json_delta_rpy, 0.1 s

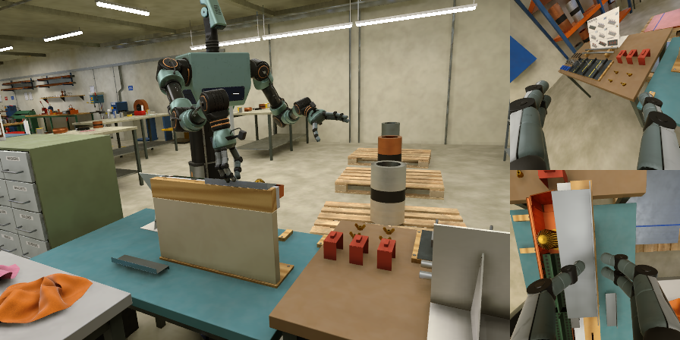R 682 -294 355, 20 8 -98, 45 -89 2, 23, tips 0 -23 146, 12 16 146, -12 16 146. L 537 287 426, 91 -14 -39, -34 -79 -52, 126, tips 0 75 145, 12 -74 147, -12 -74 147. Base. Camera 1584 -796 614, -82 53 -23, 55 83 -6

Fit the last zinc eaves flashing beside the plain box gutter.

{"right": {"position": {"x": -0.6, "y": -0.5, "z": 5.7}, "grip": 0.15, "thumb": {"thumb_x": 0.0, "thumb_y": 2.2, "thumb_z": 0.2}}}
